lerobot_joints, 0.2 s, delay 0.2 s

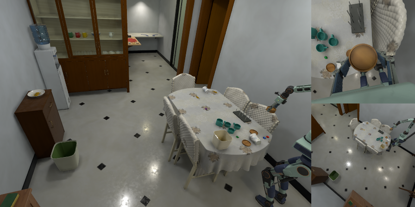R joints 70 15 79 118 -21 48 19, 463 2 1066, 21 1 -98, 0 -100 -1, 87. Torso joints 367. Base. Camera -236 1845 2031, 73 -41 -55, -46 -89 6
{"j1.pos": 70.3, "j2.pos": 15.0, "j3.pos": 78.7, "j4.pos": 118.3, "j5.pos": -21.2, "j6.pos": 47.9, "j7.pos": 19.0, "grip.pos": 63, "t1.pos": 366.5, "forward.pos": 0.0, "left.pos": 0.0, "turn_left.pos": 0.0}

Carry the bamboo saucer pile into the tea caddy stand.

{"j1.pos": 66.7, "j2.pos": 16.6, "j3.pos": 75.7, "j4.pos": 117.1, "j5.pos": -23.0, "j6.pos": 48.2, "j7.pos": 20.6, "grip.pos": 56, "t1.pos": 366.5, "forward.pos": -0.4, "left.pos": 0.3, "turn_left.pos": 0.0}
